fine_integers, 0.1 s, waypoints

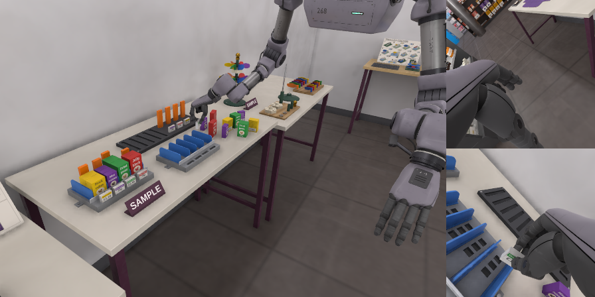R 279 -481 132, 1 -7 -100, 45 -89 7, 5, tips 14 38 124, 21 58 125, 5 58 125, -12 43 55, -28 40 51. L 487 386 220, 0 0 -100, -100 0 0, 96, tips 15 12 123, 26 -105 124, 5 -106 125, -16 -106 122, -40 -102 103. Base. Camera 1129 428 660, -66 -58 -47, -68 74 4
27871,-48077,13222,29830,7087,-51,518,1438,3787,12391,2142,5809,12512,500,5802,12487,-1176,4262,5547,-2773,4012,5120,48720,38611,21965,22214,-22214,6,9600,1503,1199,12308,2592,-10544,12443,500,-10620,12530,-1612,-10634,12168,-3973,-10203,10318,0,0,0

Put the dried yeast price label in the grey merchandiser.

28590,-47375,14205,29844,6986,-56,0,1775,6326,11250,2044,4436,12016,500,4608,11925,-1161,4226,5579,-2752,4019,5113,48659,38656,21875,22216,-22210,10,9600,1500,1195,12310,2592,-10540,12445,500,-10616,12531,-1612,-10634,12168,-3972,-10201,10319,-16,76,8
